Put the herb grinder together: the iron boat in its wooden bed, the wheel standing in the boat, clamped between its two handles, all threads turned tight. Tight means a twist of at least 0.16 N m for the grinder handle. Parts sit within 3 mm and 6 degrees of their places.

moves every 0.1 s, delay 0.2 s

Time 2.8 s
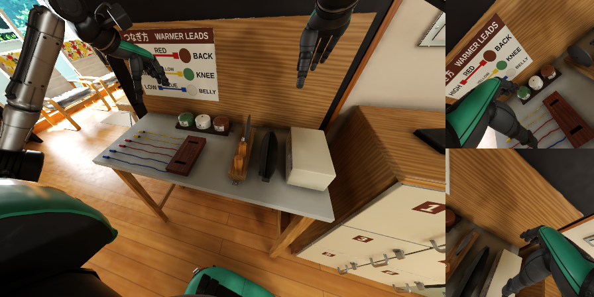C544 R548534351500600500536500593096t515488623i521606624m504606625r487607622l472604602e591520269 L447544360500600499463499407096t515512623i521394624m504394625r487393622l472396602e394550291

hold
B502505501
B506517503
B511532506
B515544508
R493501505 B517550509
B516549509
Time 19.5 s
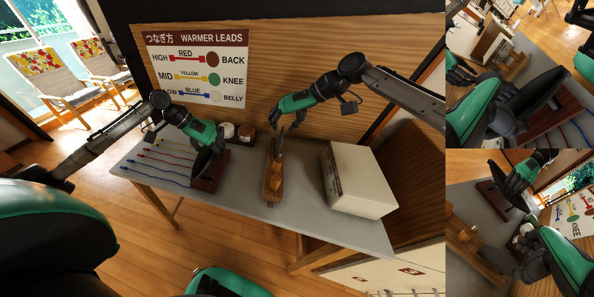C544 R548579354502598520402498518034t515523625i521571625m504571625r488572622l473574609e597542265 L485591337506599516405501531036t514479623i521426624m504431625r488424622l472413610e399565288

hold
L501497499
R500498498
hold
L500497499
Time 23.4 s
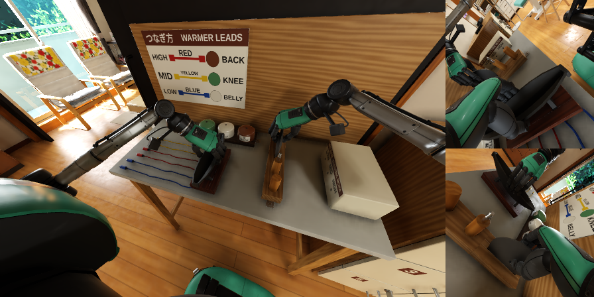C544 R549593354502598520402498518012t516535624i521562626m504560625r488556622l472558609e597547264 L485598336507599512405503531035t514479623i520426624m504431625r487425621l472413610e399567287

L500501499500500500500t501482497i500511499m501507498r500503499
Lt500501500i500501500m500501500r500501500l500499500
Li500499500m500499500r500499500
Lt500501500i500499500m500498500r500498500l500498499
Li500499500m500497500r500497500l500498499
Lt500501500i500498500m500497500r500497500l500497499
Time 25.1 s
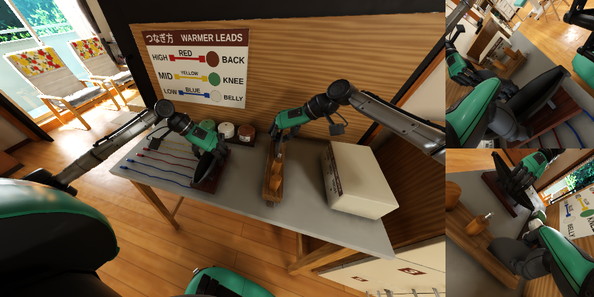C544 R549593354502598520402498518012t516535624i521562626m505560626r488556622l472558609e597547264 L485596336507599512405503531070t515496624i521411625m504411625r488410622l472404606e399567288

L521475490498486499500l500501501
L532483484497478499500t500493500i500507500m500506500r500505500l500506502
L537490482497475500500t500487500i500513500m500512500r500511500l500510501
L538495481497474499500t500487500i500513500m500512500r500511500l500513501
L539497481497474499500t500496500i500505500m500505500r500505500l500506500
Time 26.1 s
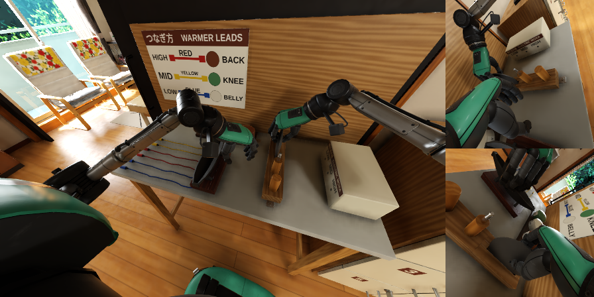C544 R549593354502598520402498518012t516535624i521562626m505560626r488556622l472558609e597547264 L511584324501600506405503469045t515484624i521424625m504423625r488423622l473421609e414572297

L538496482497474499500t500501500i500499500m500501500
L534498483498476499500
L529500485498480499500
L521503489499486499500
L511506494499492500500
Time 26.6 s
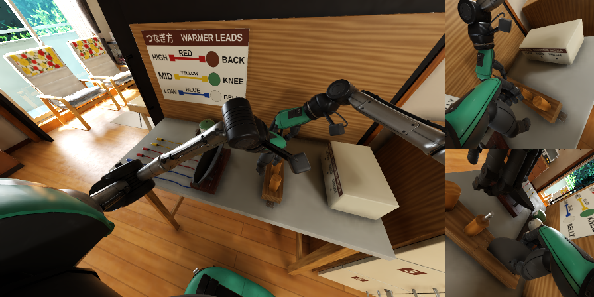C544 R549593354502598521402498518012t516534624i523562626m504560625r488556622l472558609e597547264 L531582314501600501431501428041t515481624i521425625m504425625r488424622l473422609e444579303

L504507497
L500504499500499500500
hold
hold
L500500500
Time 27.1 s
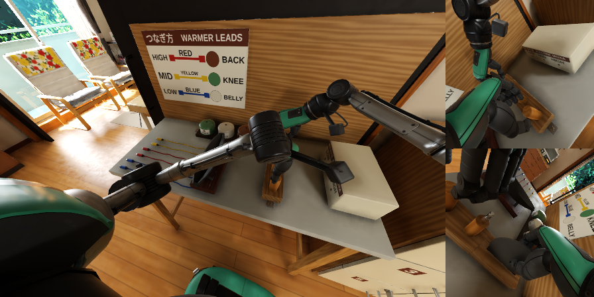C544 R549593354502598521402498518012t516534624i523562626m504560625r488556622l472558609e597547264 L536584312501600500439501421042t515482624i521425625m504425625r488424622l473422609e448581303

hold
hold
L499501500
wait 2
L500499500
hold
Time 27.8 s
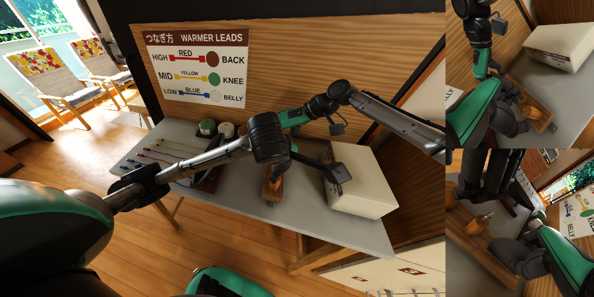C544 R549593354502598521402498518012t516534624i523562626m504560625r488556622l472558609e597547264 L536585312501600500439501421042t515482624i521425625m504425625r488424622l473422609e448581302

L500500500
L500505500
Rt500535483 L499511501
L499518501
L499523501499500501500t500497500i500502500m500503500r500503500l500502500
L500522500t500495500i500504500m500505500r500505500l500504500
L500515500500500500500i500504500m500505500r500506500l500504500
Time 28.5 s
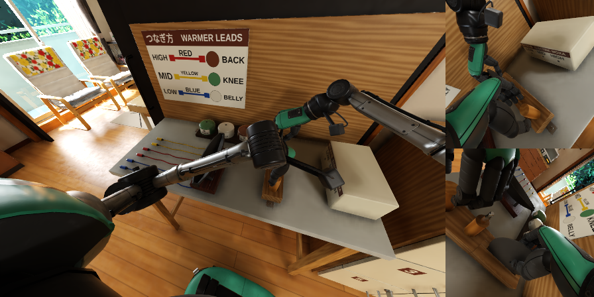C544 R549593354502598521402498518012t516534624i523562626m504560625r488556622l472558609e597547264 L536592312501600499439500421041t515481624i521425625m504425625r488425622l473422609e445583301

L500508500t500496500i500504500m500505500r500506500l500504500
Lt500496500i500504500m500505500r500506500l500504500
Lt500496500i500504500m500505500r500506500l500505500
Lt499496500i500504500m500505500r500506500l500505500
R500495499500499502500 Lt499496500i500504500m500505500r500506500l500505500
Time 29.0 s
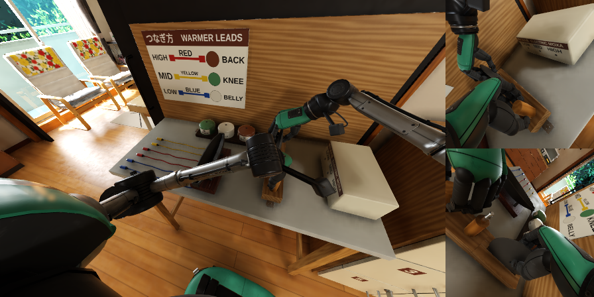C544 R549593354502598521402498518012t516534624i523562626m504560625r488556622l472558609e597547264 L536596312500600499439500421027t516475624i521432625m504434625r488435622l472429609e443584299

R500491499501498503500 Lt500496500i500499500m500505500r500506500l500505500
R500485500501498502500 Lt500499500i500501500m500501500r499503500l500506500
R499480499 L499498499t501491498i500505499m500501499r499500500
R499477499500499500500 L499494498t501484495i500509498m500503498
R499474499498499499500 L499488499
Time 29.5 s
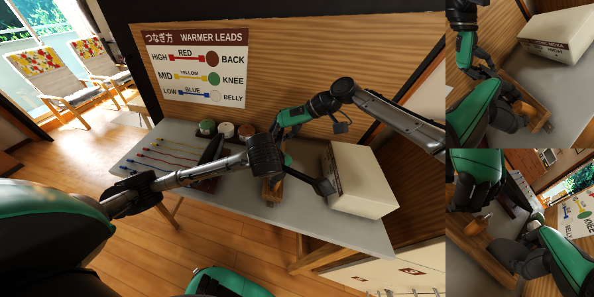C544 R549589354499598521401496516012t516534624i523561625m504560625r488556622l472558609e597546263 L536596312500600499439500421022t515473625i521434625m504437626r487441622l472438609e443584299

R498469500494497496500 L500478499t501485496i499510498m500505499r500501500l500501500
R496466499492493492500 L499469500i499511497m501505498
R494472497492487487500 L495459502l500501500
R492480494494483484500 L487456505500502500500t502484495m501506498
R491487490497480482500 L473463513500505500500t502481494i499512496e483484512
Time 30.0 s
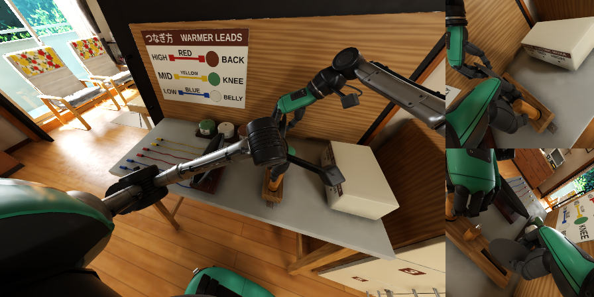C544 R548577353508599512400507506012t516534624i523561625m504560625r488556622l472558609e589537270 L535584313501600499439500421020t515470624i521434626m504438625r487442622l472439609e447581302

R490489486499479481500 L459475522500508500500t502480493i499513496m500506498e455479511
R490490484501478481500i497477489 L450482526500509500500e443480504
R489490482502478482500e496485501 L449484526500509500500e445484496
R490491480503479482500e501486498 L450484525500508500500
R491491478504479482500e504487497 L452485525500508501500
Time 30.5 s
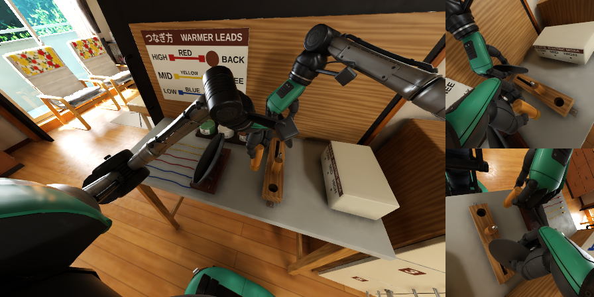C545 R545572347533593519412537471012t516534624i523561625m504560625r488556622l472558609e582529274 L515571323501600500429500430019t515470624i521434626m504438625r487442622l472440609e429572305

R492492476506479483500e509489495 L458486522500507501500
R492493476507479484500e512488492 L465489518500506500500
R492494475508479485500 L476491512500505500500
R493496475510479485500 L484494507
R494498476511479486500
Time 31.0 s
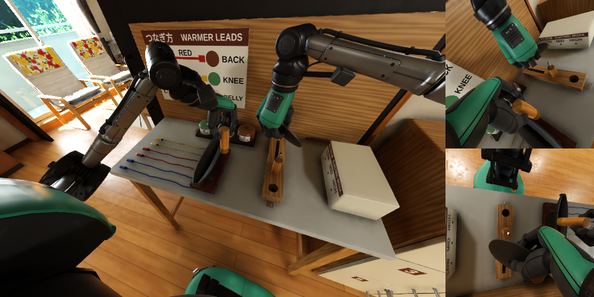C544 R542570338546577544442564449012t516533624i523561625m504560625r488556622l472558609e587524271 L496565333500600500421500439019t515470624i521434626m504438625r487442622l472440609e411566299

R496499478512479487500 L498499500
R497500479512479488500
R498501480513479489500
R500502483515479490500 L500499499501500500500
R502504485516479492500e522498482
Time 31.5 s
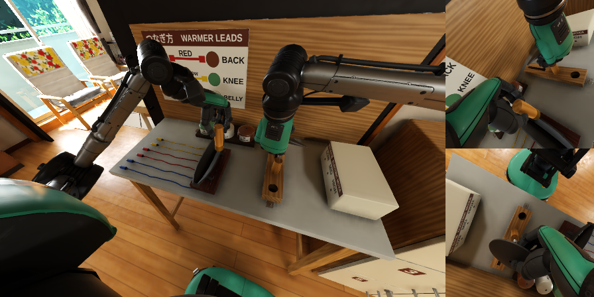C544 R540570328538554575478584450012t516534624i523561625m504560625r488556621l472558609e595521266 L494565334500600499421500439019t515470624i521434626m504438625r487442622l472440609e410566299

R503506488516478493500e523500480
R504508490516478494500e523502478
R506509493517478495500
R507510495517478497500
R507510497517479498500
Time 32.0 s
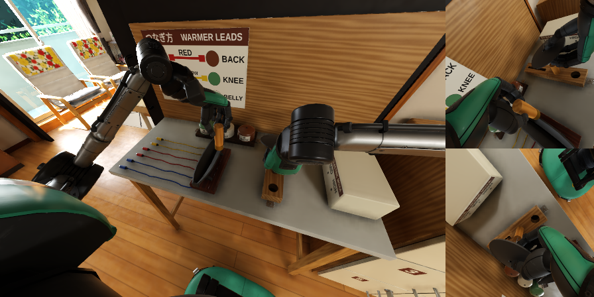C544 R540573324509527596504596473012t516534624i523561625m504560625r488556621l472558609e607522255 L494564334500600500421500439019t515470624i521434626m504438625r487442622l472440609e410566298

R507509499517479499500
R506507500515481500500 L499499499
R505505500513484501500
R503503500510489501500
R502501499506493500500
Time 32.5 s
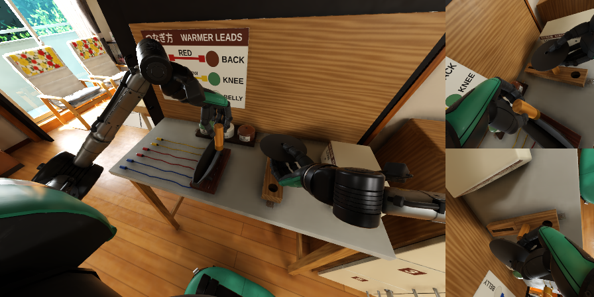C544 R542578324476501597508600501012t516534624i523561625m504560625r488556621l472558609e619530239 L494564334500600500421500439019t515470624i521434626m504438625r487442622l472440609e410566298

R501499500503496500500
hold
R500498500
hold
hold
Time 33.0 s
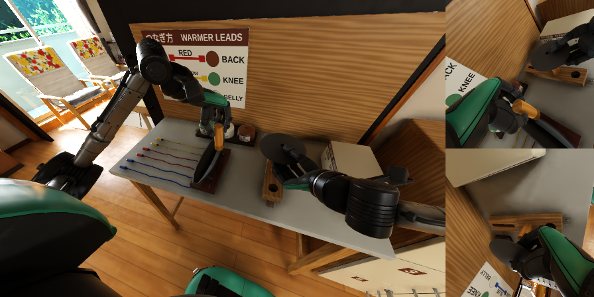C544 R542578324469496595507600506012t516534624i523561625m504560625r488556621l472558609e621532235 L494564334500600500421500439019t515470624i521434626m504438625r487442622l472440609e410566298

hold
hold
R500497499502500500500 L500498498t503481494i499514496m500507497
hold
Rt502536482i497476489
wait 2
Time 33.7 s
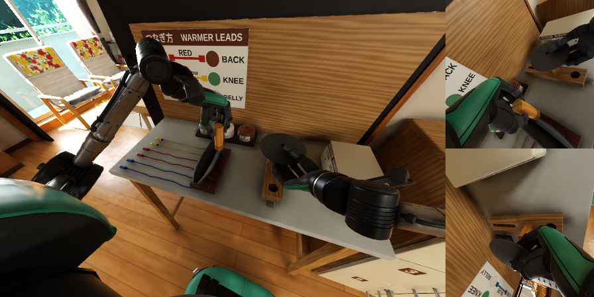C544 R542578324469495595508599507012t516534624i522561625m504560625r488556621l472558609e621532235 L494564334500600500421500439019t516470624i521434626m503439625r487442622l472440609e410566299

R500502500 L502499499500496500500
R500507500 L506498498500489500500
R501510500 L512496497500479500500
R501510500 L519493496500469500500t501481494e526492521
R501509500 L526491494500458500500e533475531
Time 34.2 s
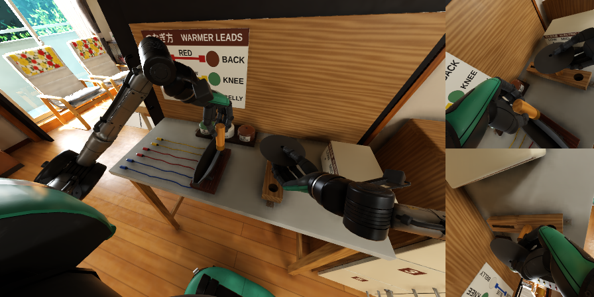C544 R543581324469496595508599507012t516534624i521561625m504560625r488555621l472558609e621534235 L497564334500600500431500428019t516470624i521434626m503439625r487442622l472440609e413566301

R499510499500500500500t501528488i499482493m501492497r501496498 L529490494500452500500e540460536
R499508499t500510497i499494498m500497499r500499499 L526491495501456499500e535444532
R499507499t500499500i500501500m500501500r500501500l500501500 L522493496501463499500e525431525
R500504499r500501500l500502500 L518493497500467499500e521425517
R500503497l500501500 L520493497500465499500e532422509
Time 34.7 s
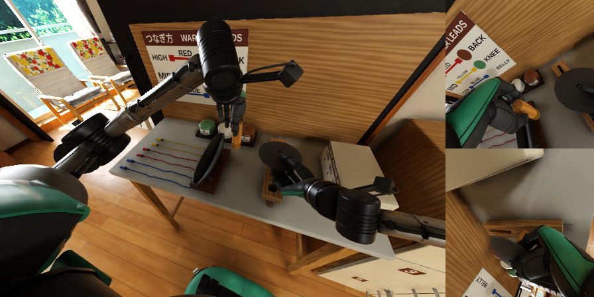C544 R543587324469496595508599507015t516534624i521565626m504562626r488557621l472558609e620537236 L509560332500600500495500400019t515470624i521434626m503439625r487442622l472440609e429544316

R503502494499500500500t500498500i500498499m500499499r500501500l500502500 L525494496500460500500e546422501
R505502492t500496500i500501499m500501499r500503500l500504500e502498495 L530494495501455500500e560426491
R506505491498500500500t500491500i500506499m500506499r500512500l501509500e503498493 L534496495502450500500e571438482
R505505492t499495500i500504500m500504499l500508500 L537497495503447501500e576451473
R503505494t499494500i499506500m500507499r500512499l500509500 L538497495503446501500e579465466
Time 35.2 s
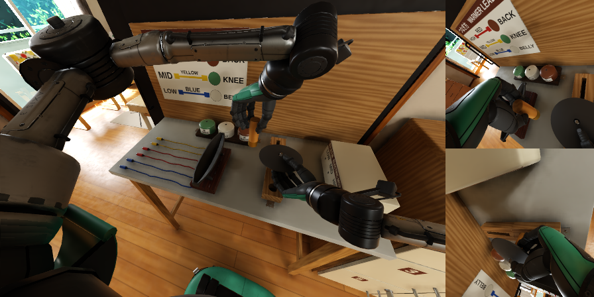C545 R544588322469497595508599506022t516530624i521568625m504565626r488560621l472562609e621536235 L521558330499600500555501417019t515470624i521434626m503439625r487442622l472440609e447512318

R501508496i500504500m500505500r500505500l500506500 L537500494503447501500e576481461
R500506499i500501500m500502500r500501500 L533501495503454500500e567493461
R500504500i500497500 L527502497502464499500e552501466
Rm500498500 L516505498501479498500e531505481
L507508499500491499500e511508495
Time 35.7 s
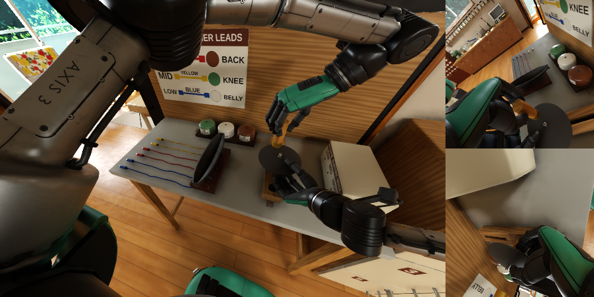C544 R545591321469497595508600505035t515523624i521573625m504572625r488572621l473573609e621538233 L538559328494600503599507490019t515470624i521434626m503439625r487442622l472440609e485498302

L500507499
hold
L500500500
hold
R500500500
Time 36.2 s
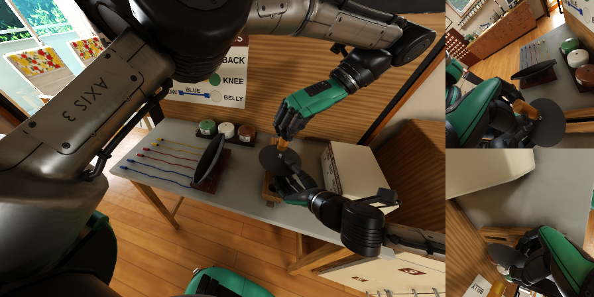C544 R545592321469497595508600505033t515523624i521571625m504571625r488572621l473573609e622538233 L541562328494600502600506504019t515470624i521434626m503439625r487442622l472440609e493501297

R499500502 L500503499
R498500503 L500507499
R498500504500500499500 L500511499500500499500e498507507
R499500504 L501512499e498510508
R499500504 L500510500t501482494i499515495e498509507
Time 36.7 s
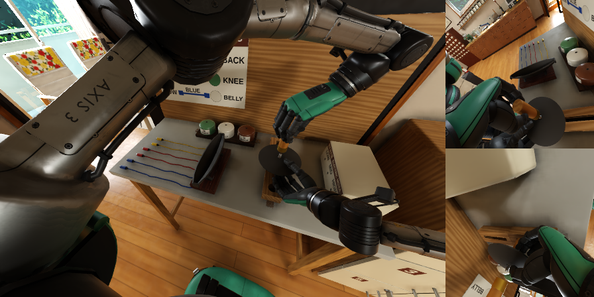C544 R545592322469497595508600505033t515523624i521571625m504571625r488572621l473573609e621539235 L542565327495600502600505504019t515470624i521434626m503439625r487442622l472440609e493502298

R499501504t500503500i500498500m500498500r500498501l500497500 L500507500e498507505
R499499502500499500500t500504500i500496500m500496500r500496501l500496500 L500504500e499505504
Rt500504500i500496500r500496500l500495500 L500505499e500505503
Rt500504500i500496500m500496500r500494500l500495500 L500506500e500506503
R500500501t500504500i500496500m500496500r500494500l500495500 L500507500e498506504
